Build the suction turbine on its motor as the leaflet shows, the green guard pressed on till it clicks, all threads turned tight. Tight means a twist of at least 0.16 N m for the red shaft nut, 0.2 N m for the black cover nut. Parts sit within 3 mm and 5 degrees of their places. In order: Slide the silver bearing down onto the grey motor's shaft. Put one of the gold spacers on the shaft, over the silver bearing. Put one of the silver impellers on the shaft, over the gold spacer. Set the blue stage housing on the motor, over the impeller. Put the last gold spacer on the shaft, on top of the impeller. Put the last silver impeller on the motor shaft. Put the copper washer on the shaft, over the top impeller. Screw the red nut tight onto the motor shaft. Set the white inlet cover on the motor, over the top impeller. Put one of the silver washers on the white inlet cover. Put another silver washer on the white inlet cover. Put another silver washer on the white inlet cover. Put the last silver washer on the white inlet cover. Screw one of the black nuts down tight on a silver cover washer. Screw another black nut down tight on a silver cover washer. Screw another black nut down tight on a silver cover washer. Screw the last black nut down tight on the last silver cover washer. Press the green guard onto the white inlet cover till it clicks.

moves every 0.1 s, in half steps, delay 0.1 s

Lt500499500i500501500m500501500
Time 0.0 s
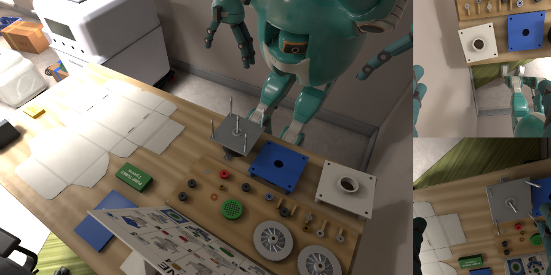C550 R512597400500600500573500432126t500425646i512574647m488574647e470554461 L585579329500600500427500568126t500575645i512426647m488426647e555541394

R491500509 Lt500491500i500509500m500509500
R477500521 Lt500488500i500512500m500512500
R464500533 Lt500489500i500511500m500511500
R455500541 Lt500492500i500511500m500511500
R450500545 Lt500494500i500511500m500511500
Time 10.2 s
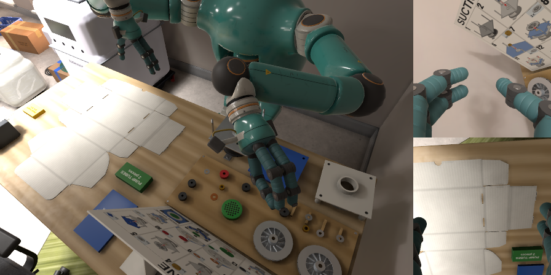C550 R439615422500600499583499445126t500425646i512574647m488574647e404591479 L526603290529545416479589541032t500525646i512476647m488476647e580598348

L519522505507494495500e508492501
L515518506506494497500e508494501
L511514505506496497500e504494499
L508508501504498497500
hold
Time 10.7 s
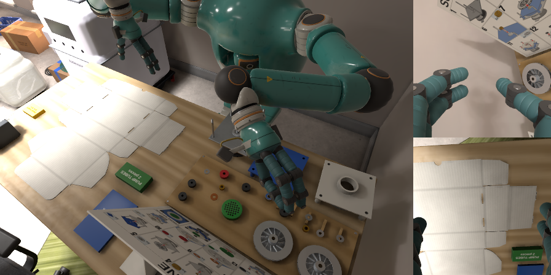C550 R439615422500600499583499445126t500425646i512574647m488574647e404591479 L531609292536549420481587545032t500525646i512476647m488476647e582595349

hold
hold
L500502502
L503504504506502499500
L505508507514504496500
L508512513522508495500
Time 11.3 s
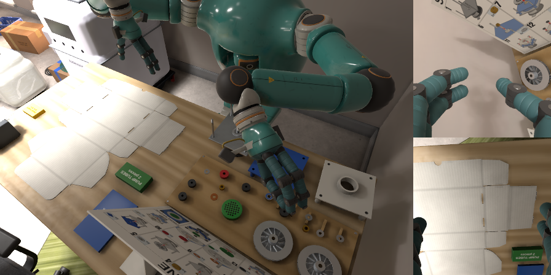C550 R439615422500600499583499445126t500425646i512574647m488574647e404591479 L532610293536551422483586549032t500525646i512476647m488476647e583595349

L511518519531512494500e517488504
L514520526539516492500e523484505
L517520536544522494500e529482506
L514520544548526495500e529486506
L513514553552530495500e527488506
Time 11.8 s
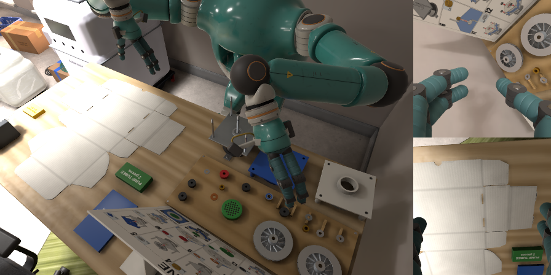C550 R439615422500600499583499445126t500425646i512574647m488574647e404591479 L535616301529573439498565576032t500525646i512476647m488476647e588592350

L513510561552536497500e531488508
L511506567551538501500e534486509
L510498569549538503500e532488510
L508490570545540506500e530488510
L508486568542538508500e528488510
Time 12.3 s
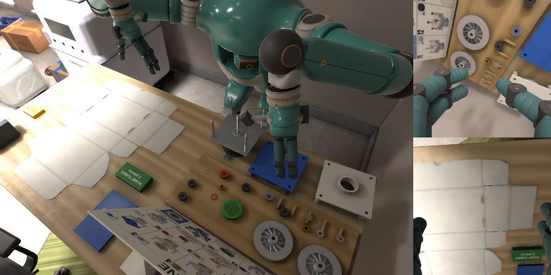C550 R439615422500600499583499445126t500425646i512574647m488574647e404591479 L538617319513595472529523593032t500525646i512476647m488476647e597589352

L509484561536534509500e523490509
L507484551529530508500e519494507
L506486542523524507500e515496506
L504490528515516506500e509492505
L502494516508508503500
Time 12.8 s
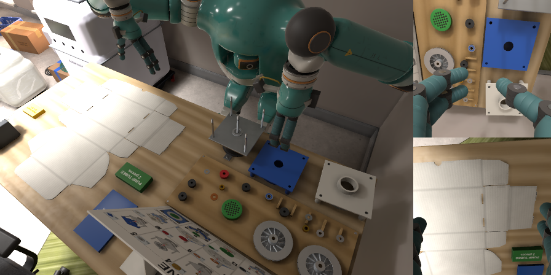C550 R439615422500600499583499445126t500425646i512574647m488574647e404591479 L540613335501600498554502584032t500525646i512476647m488476647e604587354

hold
hold
L500502498500502500500t500499500i500501500m500501500
L499514496500514500500t500497499i500502499m500502499
L497530492500528500500t500492498i500506499m500506499e508502503
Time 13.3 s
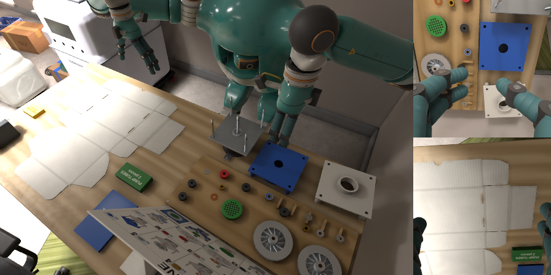C550 R439615422500600499583499445126t500425646i512574647m488574647e404591479 L540613336500600500557500582031t500525646i512476647m488476647e605586355

L494554487500538500500t500499500i500501500m500501500e510506503
L493572481500546500500t500502501e510520499
L493584477500550498500e505528495
L493588477500554498500e501530494
L493590477500554500500e503530495
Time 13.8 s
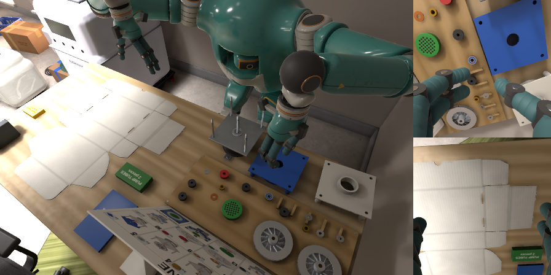C550 R439615422500600499583499445126t500425646i512574647m488574647e404591479 L538631331501600500585499552028t500523646i512478646m488478646e606590354

L493590477500554500500
L493586479500550500500
L493580481500542500500
L494560487500530500500
L497538492498518500500
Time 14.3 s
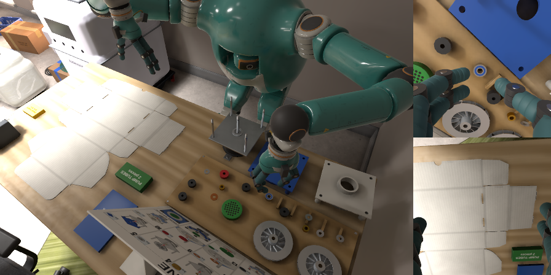C550 R439615422500600499583499445126t500425646i512574647m488574647e404591479 L537655326501600501600499510028t500523646i512478646m488478646e606599353

L500518498498510500500
hold
L500500500
hold
L500502500
L500514500502498500500
L500528500
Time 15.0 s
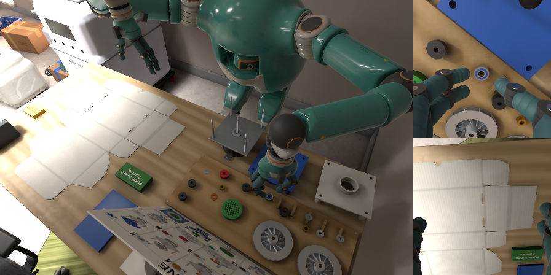C550 R439615422500600499583499445126t500425646i512574647m488574647e404591479 L536658325500600500600500503028t500523646i512478646m488478646e605601352

L500530500502500500500
L500526502
L500520500
L500514500
L500510500
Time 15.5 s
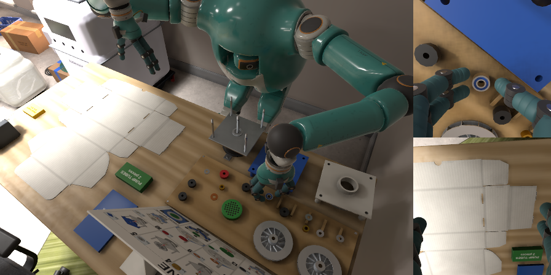C550 R439615422500600499583499445126t500425646i512574647m488574647e404591479 L536665325501600502600499504028t500523646i512478646m488478646e605604352

L500510500
hold
hold
Li500499500m500499500
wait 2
L502504500t500495498i500503499m500503499
L504502497t500490497i500507498m500507498
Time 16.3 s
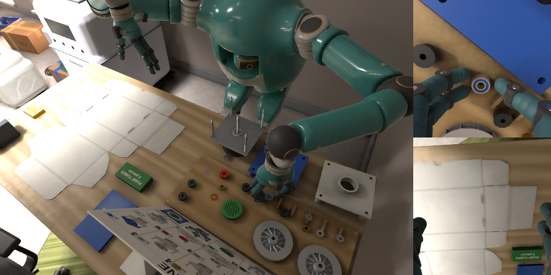C550 R439615422500600499583499445126t500425646i512574647m488574647e404591479 L536666325501600502600499504028t500523645i512478646m488478646e605604352

L506502497t500487496i500510498m500510498
L506500497i500508498m500508498
Lt500493498i500507499m500507499
Lt500493498m500508498
hold
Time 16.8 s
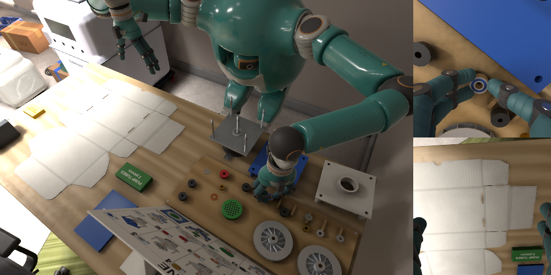C550 R439615422500600499583499445126t500425646i512574647m488574647e404591479 L537667325501600502600499504012t500514643i512485645m488484645e606604352

Lt500492498i500506499m500508498
Lt500491497i500506498
Lt500493498i500504499m500506499
Lt500495498i500503499m500505498
hold
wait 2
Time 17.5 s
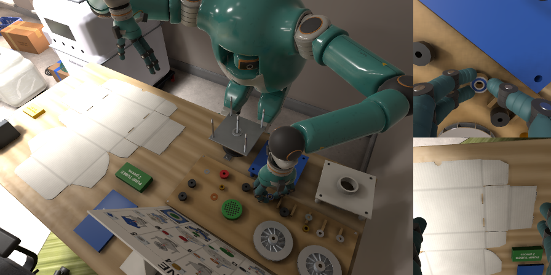C550 R439615422500600499583499445126t500425646i512574647m488574647e404591479 L538666325501600502600499504012t500514644i512486646m488484646e606604352

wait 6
L500488500
L500472500
L497446508500506502500e502474502
L493426521500512500500
L485414536500520500500
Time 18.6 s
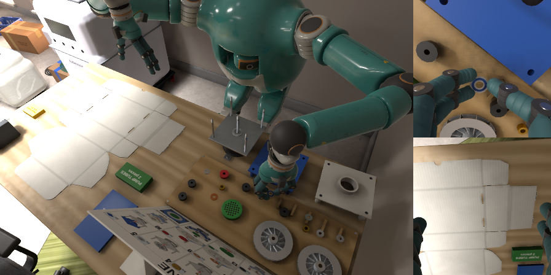C550 R439615422500600499583499445126t500425646i512574647m488574647e404591479 L537660325500600502600500502012t500514644i512486646m488485645e606601352

L480410547500524500500
L479410553500528500500
L478414558500530500500t500496499i500504499m500504500
L473426566502530500500t500496499i500505499m500504500
L468440577502530500500t500503504i500501502m500499503e467476495
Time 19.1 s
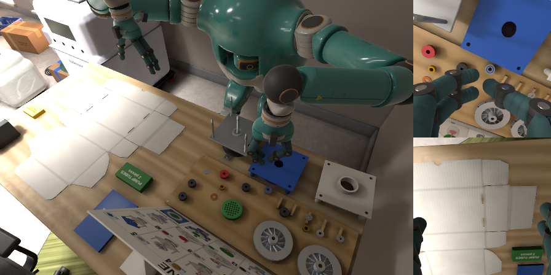C550 R439615422500600499583499445126t500425646i512574647m488574647e404591479 L532636338500600501598500478002t500509642i512489645m488490644e603594352

L466462588500530500500t500503504i500500502m500500502e465478495
L463482594500530500500t500501503i500501502m500501502e461486493
L474496562502518500500t500497501i500503501m500504501
Lt500495500i500504500m500505500
L500500500t500498499i500502499m500502499
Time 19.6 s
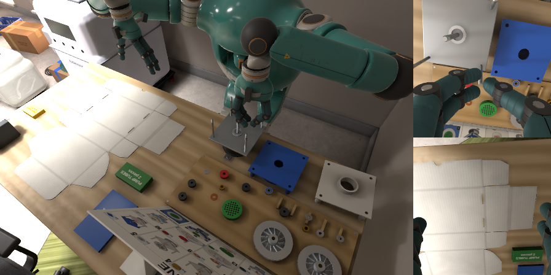C550 R439615422500600499583499445126t500425646i512574647m488574647e404591479 L523626360500600501589500454000t500509646i512492647m488491647e594589351

L502500498500500500500t500493497i500506498m500506498
L500500500t500489495i500509496m500508496
Lt500488494i500509496m500509496
Lt500496498i500504499m500504499
L505500489t500499499i500501499m500501499
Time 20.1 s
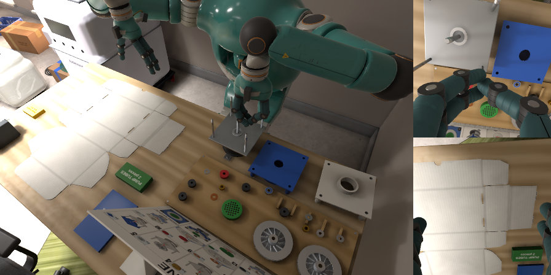C550 R439615422500600499583499445126t500425646i512574647m488574647e404591479 L523626360500600502589500454000t500503644i512496645m488496645e594589351

L511502474500498500500t500508501i500492501m500492501
L522506453t500517502i500484501m500484501
L531510433500496500500t500518501i500483501m500483501
L534526423
L532546425500496500500t500506500
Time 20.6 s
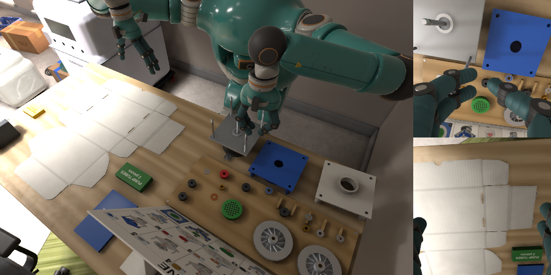C550 R439615422500600499583499445126t500425646i512574647m488574647e404591479 L528627350500600502590501456017t500518645i512484646m488483647e599591352

L529566435498496498500
L523582448498496498500
L518586457
L517586461498496500500e515520504
L512572472
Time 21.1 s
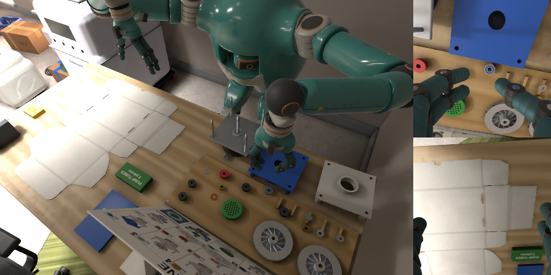C550 R439615422500600499583499445126t500425646i512574647m488574647e404591479 L535646333501600502591500459028t500523645i512478647m488478647e606598353

L508550483
L503528492
L502510498
hold
hold
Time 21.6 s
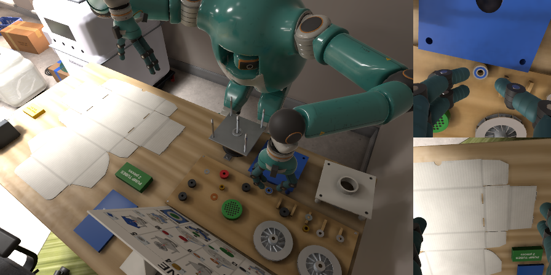C550 R439615422500600499583499445126t500425646i512574647m488574647e404591479 L537658329501600501592500460028t500523645i512478647m488478647e607601353

L500500500
L498512498
L498524500
L500528500502498502500
L500526500
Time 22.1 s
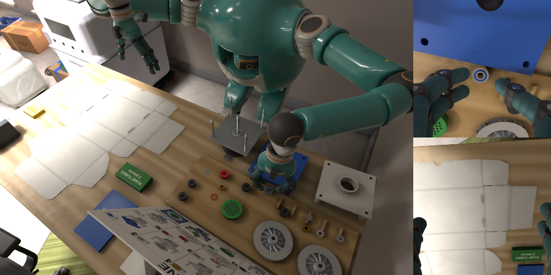C550 R439615422500600499583499445126t500425646i512574647m488574647e404591479 L537662329501600501592500460028t500523645i512478647m488478647e607602353

L500520500500500500500
L498514500t500496500i500504500m500504500
L500510500t500495500i500505500m500505500
L500506500t500495500i500505500m500505500
Lt500495500i500505500m500505500
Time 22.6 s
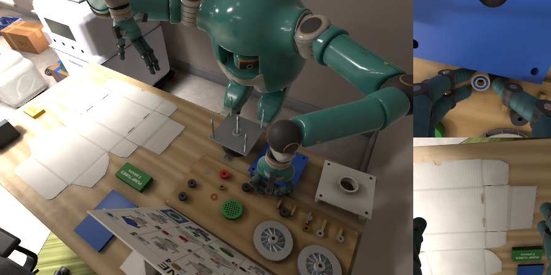C550 R439615422500600499583499445126t500425646i512574647m488574647e404591479 L537666329500600501592500461021t500520645i512481647m488481647e607604353

Lt500495500i500505500m500505500
L500502500t500495500i500505500m500505500
Lt500501500i500500499m500505500
Lt500497499i500503499m500502499
Lt500492497i500507498m500505498
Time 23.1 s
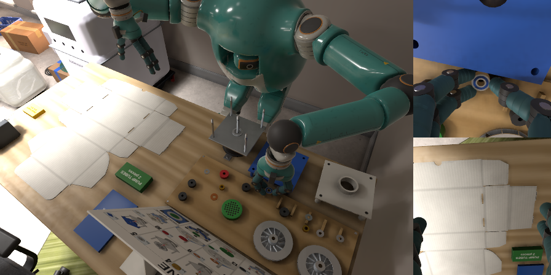C550 R439615422500600499583499445126t500425646i512574647m488574647e404591479 L537666329500600501592500461015t500517646i512484647m488486647e607604353

Lt500487495i500510497m500507497
Lt500486494i500511496m500508496
L500500500m500509497
L500490500i500511496m500508497
L500472502
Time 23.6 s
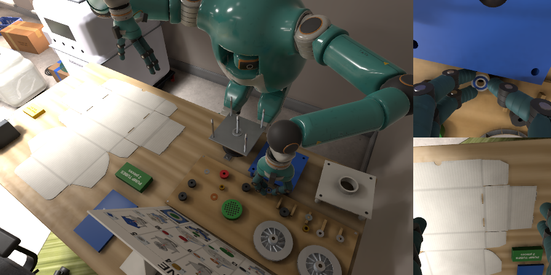C550 R439615422500600499583499445126t500425646i512574647m488574647e404591479 L537666329500600502592500461011t500515645i512485647m488488646e607604353

L499446504500502500500t500491497i500508497m500505498
L495426511
L489412524500504500500
L483408539500506500500e490464501
L479410549500508500500
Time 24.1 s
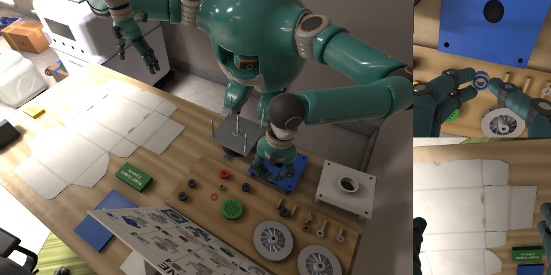C550 R439615422500600499583499445126t500425646i512574647m488574647e404591479 L535648333500600501591500458012t500515645i512485647m488487646e607599353

L478416556500508500500
L473428564502510500500i500509497m500506498
L468440573502510500500m500505498
L463462584500510500500
L461482592500508498500
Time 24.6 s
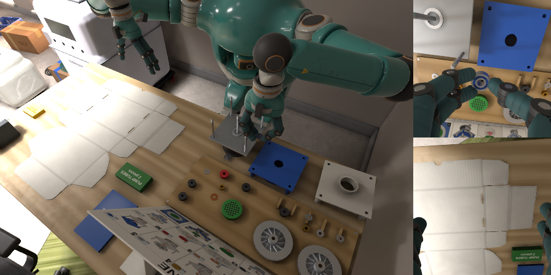C550 R439615422500600499583499445126t500425646i512574647m488574647e404591479 L528627351500600501587501450012t500515645i512485647m488487646e600591352

L461494592502508500500e452488493
L462500586502506500500e459474498
L471502567500504500500t500490496i500510497m500506498e464474501
L482502545t500489496m500507498e474488500
L491504521t500488495i500511496m500507497e488500498
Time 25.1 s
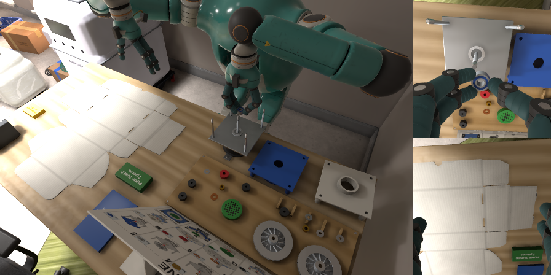C550 R439615422500600499583499445126t500425646i512574647m488574647e404591479 L519626373501600501584499445012t500515645i512485647m488487646e588586351

L497502506e498498500
Lt500491497i500509497m500506498e502502500
Lm500505499
hold
L500502498502500500500t500489495i500510496m500507497
